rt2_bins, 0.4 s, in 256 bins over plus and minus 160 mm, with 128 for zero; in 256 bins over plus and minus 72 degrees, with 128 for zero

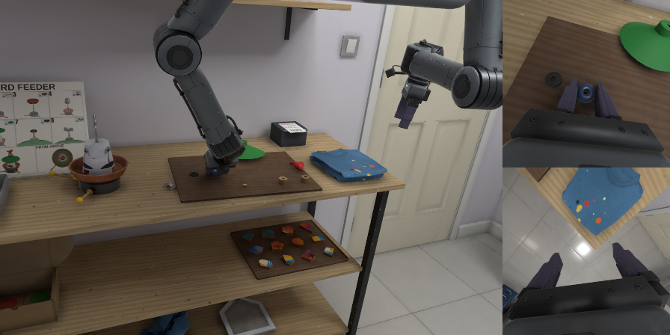R 248 -309 232, 9 13 -99, 87 -48 2, 94. L 392 276 30, 73 5 -68, 7 -100 0, 34. Base. Camera -780 553 576, 86 -30 -40, -30 -95 7

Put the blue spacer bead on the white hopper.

0 128 128 128 128 128 128 0 128 131 151 128 128 129 255 128 128 128
